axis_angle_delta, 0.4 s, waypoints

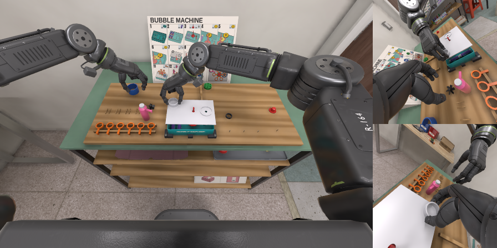R 523 53 116, -11 1 -99, 9 100 0, 32, tips 13 16 105, 20 60 105, 6 61 105, -8 36 47, -18 35 43. L 549 190 160, 0 0 -100, -31 95 0, 42, tips 13 -12 105, 20 -66 105, 6 -67 105, -8 -33 55, -18 -33 50. Base. Head 0 54. Camera 127 1 523, 58 0 -82, 0 -100 0

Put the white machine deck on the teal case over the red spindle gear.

right position: -0.1 0.0 -0.7; rotation: -0.75 0.43 -0.50 0.1; gripper: 1.7; thumb: 0.3 2.8 -0.8; index: -0.2 -1.4 -0.4; middle: -0.1 -1.3 -0.4; ring: 0.0 0.0 0.0; little: 0.0 0.0 0.0
left position: 0.0 0.0 0.0; gripper: 4.2; thumb: 0.0 0.0 0.0; index: 0.0 0.0 0.0; little: 0.0 0.0 0.0
base: 0.0 0.0 0.0
